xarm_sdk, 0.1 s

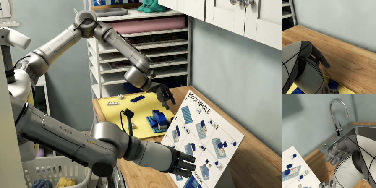R 537 -514 244, 67 47 -57, 57 -82 0, 49, tips 13 18 134, 25 83 135, 7 84 136, -11 84 131. L 749 191 99, 42 -45 -79, -68 -73 6, 35, tips 13 -15 134, 16 -86 136, 7 -47 80, -11 -43 71. Base. Camera 220 -1362 796, 22 90 -36, 97 -25 -4
right.set_servo_cartesian([536.9, -513.5, 244.2, 179.8, -55.0, 35.2])
right.set_gripper_position(405)
right.move_thumb(13.2, 17.9, 134.2)
right.move_index(24.6, 83.2, 135.3)
right.move_middle(6.6, 84.0, 135.8)
right.move_ring(-11.2, 84.3, 131.4)
left.set_servo_cartesian([748.6, 191.0, 98.9, 175.8, -37.4, -40.1])
left.set_gripper_position(291)
left.move_thumb(12.7, -15.1, 134.2)
left.move_index(16.4, -86.4, 135.6)
left.move_middle(7.1, -47.1, 80.5)
left.move_ring(-11.0, -43.3, 71.4)
base.move(0.0, 0.0, 0.0)

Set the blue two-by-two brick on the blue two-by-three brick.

right.set_servo_cartesian([536.8, -513.8, 243.7, 179.8, -55.1, 35.2])
right.set_gripper_position(404)
right.move_thumb(13.1, 18.3, 134.2)
right.move_index(24.6, 83.4, 135.4)
right.move_middle(6.9, 84.1, 135.3)
right.move_ring(-11.3, 84.8, 131.3)
left.set_servo_cartesian([751.5, 187.4, 91.5, 176.8, -34.1, -32.2])
left.set_gripper_position(292)
left.move_thumb(12.7, -15.4, 134.2)
left.move_index(16.5, -86.0, 135.6)
left.move_middle(7.1, -47.1, 80.6)
left.move_ring(-11.0, -43.3, 71.5)
base.move(-0.1, 0.0, 0.0)
